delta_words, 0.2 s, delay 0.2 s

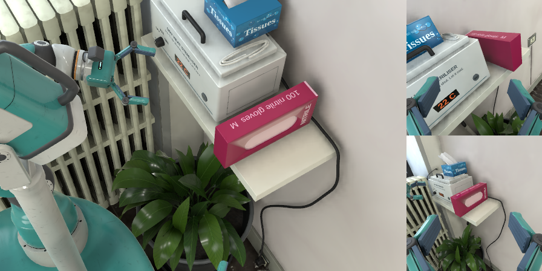R 107 896 296, 23 7 97, 97 10 -23, 96. L -85 977 746, 98 19 -4, -11 37 -92, 96. Camera 1118, 2 85 52, 100 -2 0

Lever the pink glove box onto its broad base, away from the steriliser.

R down 37 L down 37
